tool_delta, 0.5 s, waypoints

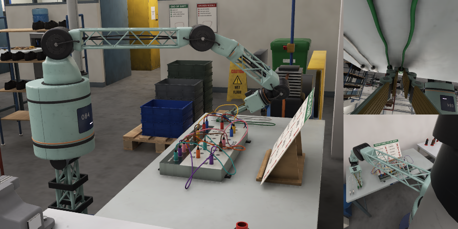R 248 607 2124, -80 50 32, -37 0 -93, 13. Base. Camera 633, -1 26 96, 100 4 0

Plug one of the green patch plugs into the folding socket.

R365517436501553500487 B500500500
